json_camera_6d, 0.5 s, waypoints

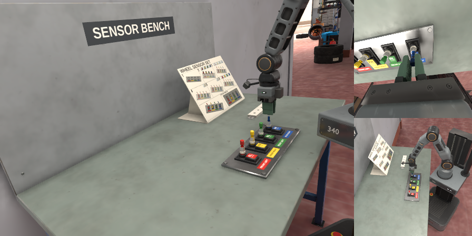R 362 -29 921, 13 93 35, 65 -34 68, 12. Base. Camera 435, -13 -93 -34
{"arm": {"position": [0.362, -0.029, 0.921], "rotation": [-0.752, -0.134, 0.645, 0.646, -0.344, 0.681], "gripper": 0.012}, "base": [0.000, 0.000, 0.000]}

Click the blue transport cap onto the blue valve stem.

{"arm": {"position": [0.362, -0.028, 0.923], "rotation": [-0.758, -0.130, 0.639, 0.639, -0.340, 0.690], "gripper": 0.000}, "base": [0.000, 0.000, 0.001]}
